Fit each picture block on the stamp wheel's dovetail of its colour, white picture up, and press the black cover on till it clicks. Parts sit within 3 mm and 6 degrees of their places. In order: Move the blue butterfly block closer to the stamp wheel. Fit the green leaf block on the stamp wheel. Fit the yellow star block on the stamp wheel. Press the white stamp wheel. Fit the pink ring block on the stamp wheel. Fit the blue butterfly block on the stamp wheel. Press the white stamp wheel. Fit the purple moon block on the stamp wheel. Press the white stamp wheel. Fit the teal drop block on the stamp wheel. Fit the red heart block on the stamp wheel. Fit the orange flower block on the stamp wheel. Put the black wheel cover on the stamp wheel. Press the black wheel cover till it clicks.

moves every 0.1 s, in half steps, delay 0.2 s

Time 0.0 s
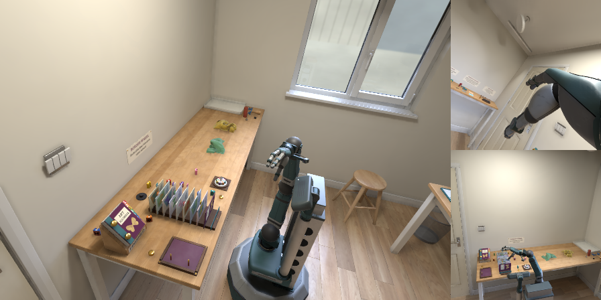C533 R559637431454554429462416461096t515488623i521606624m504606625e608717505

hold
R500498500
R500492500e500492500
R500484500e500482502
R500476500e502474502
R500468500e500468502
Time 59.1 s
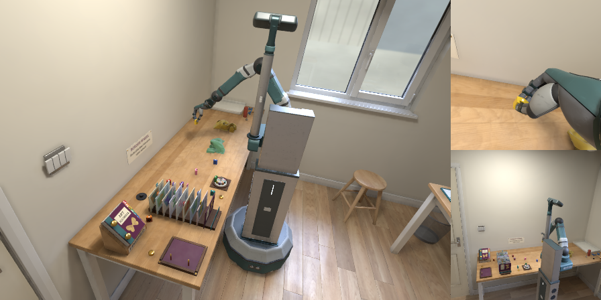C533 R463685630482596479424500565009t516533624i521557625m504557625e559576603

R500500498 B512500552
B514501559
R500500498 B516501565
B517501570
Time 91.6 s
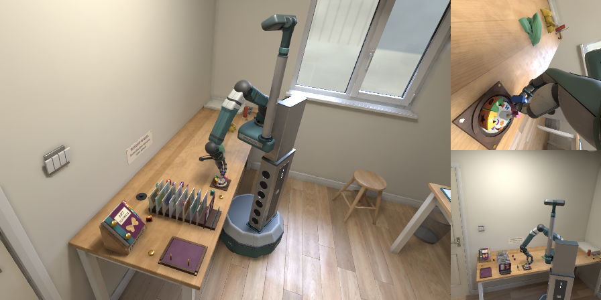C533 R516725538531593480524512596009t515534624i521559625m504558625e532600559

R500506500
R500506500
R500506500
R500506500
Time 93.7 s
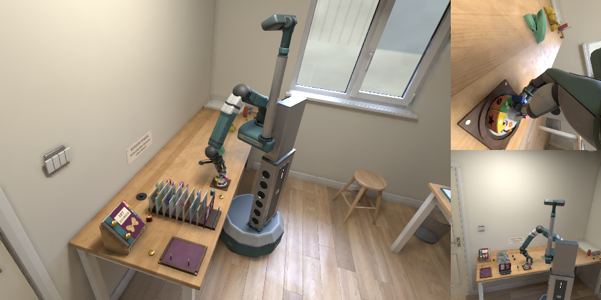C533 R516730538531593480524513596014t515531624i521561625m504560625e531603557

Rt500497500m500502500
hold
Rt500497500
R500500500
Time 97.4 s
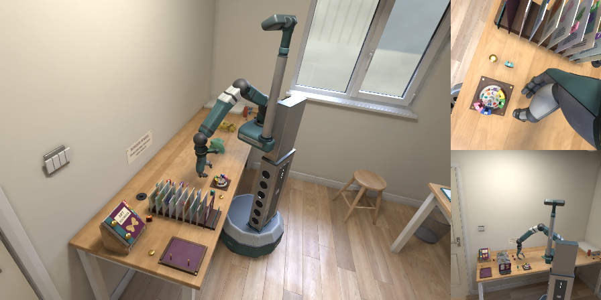C533 R491714524537575555461566436038t515520625i521573625m504573625e529599563

R458502493490434508500
R455504491492434510500
R453504490492434512500
R453504490494436511500
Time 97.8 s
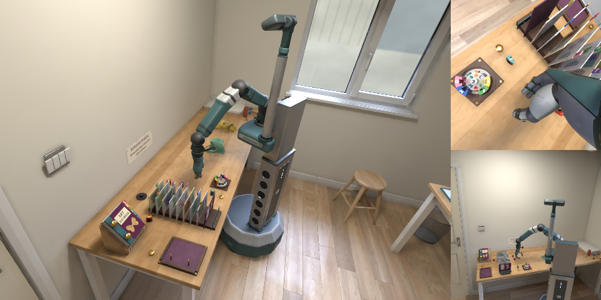C533 R481714523503581559494559420038t515520625i521573625m504573625e528600562

R452508488495436513500
R452510486497436515500
R456510485497442513500
R462512486499448513500
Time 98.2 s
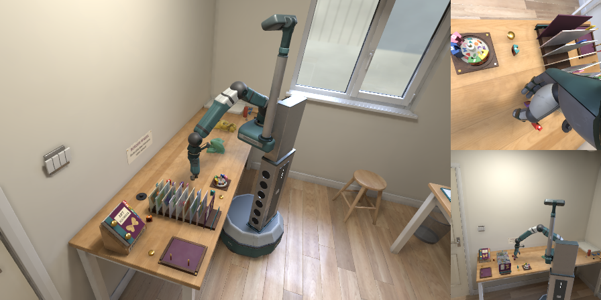C533 R469716520469581549527557423038t515520625i521573625m504573625e526603562

R469514488499456513500
R473516489500464510500
R480518492500474508500
R487518495501484504500
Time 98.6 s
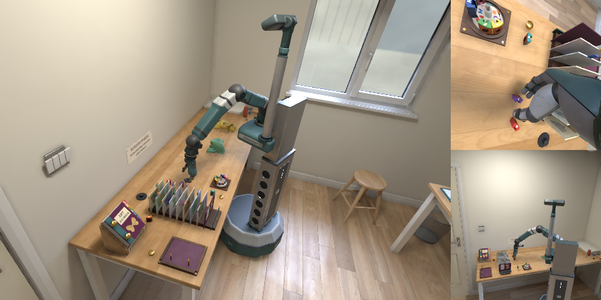C533 R460718516446578533548560436038t515520625i521573625m504573625e524607561

R493512497500492502500
hold
hold
hold
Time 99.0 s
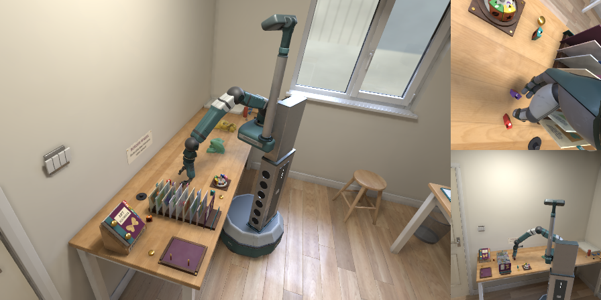C533 R457722515441576527553562442038t515520625i521573625m504573625e523609561

hold
R502510500500498500500
R504522499500496502500
R504528499
R502528500
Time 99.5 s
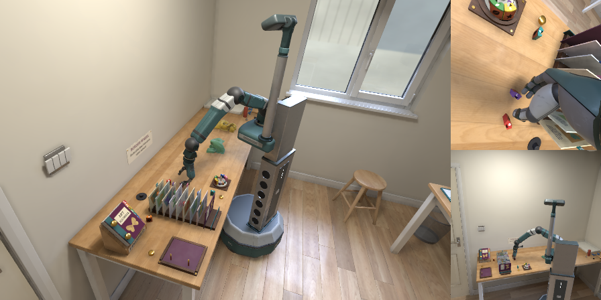C533 R457724514440576526554562443038t515520625i521573625m504573625e523610560

R500528502500500500500
R500528500
R502526500
R502520500
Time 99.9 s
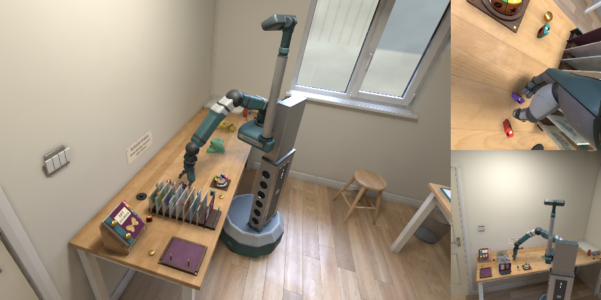C533 R457730514440576526554562443038t515520625i521573625m504573625e522614559

R500510500
hold
hold
Rt500508500i500495500m500495500
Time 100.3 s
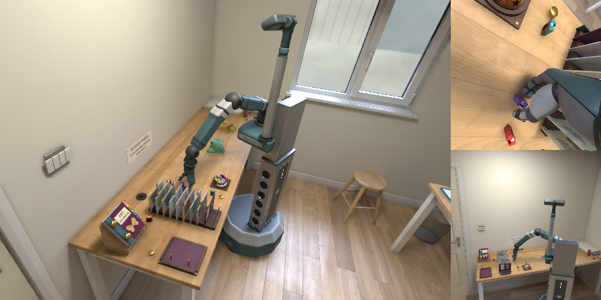C533 R457733514440576526554562443038t515520625i521573625m504573625e521616558

hold
Rt500507500i500495500m500495500
Rt500506500i500495500m500495500
Rt500505500i500495500m500495500
Rt500505500i500495500m500495500
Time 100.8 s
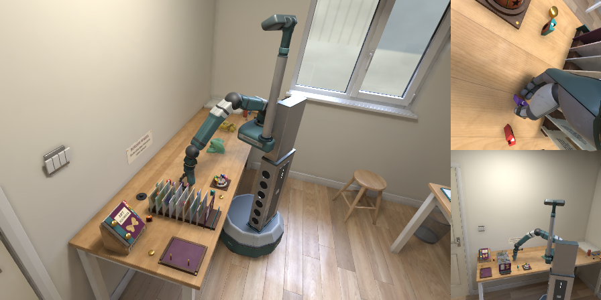C533 R457733514440576526554562443024t515528625i521567625m504567625e521616558

Rt500501500i500495500m500495500
Ri500495500m500495500
Ri500495500m500494500
Ri500494500m500494500
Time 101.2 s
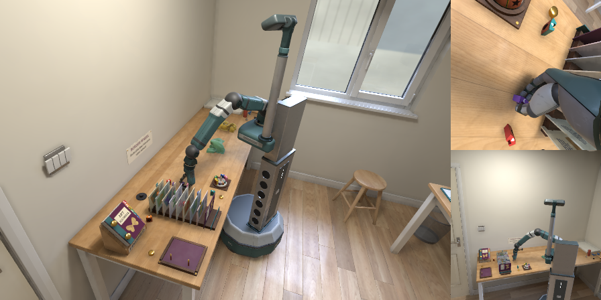C533 R457733514440576526554562443015t515531625i521561626m504561626e521616558

Ri500494500m500494500
Rt500500499i500494499m500497499
Rt500508498i500498499m500499499
Rt501513497i500497499m500499499
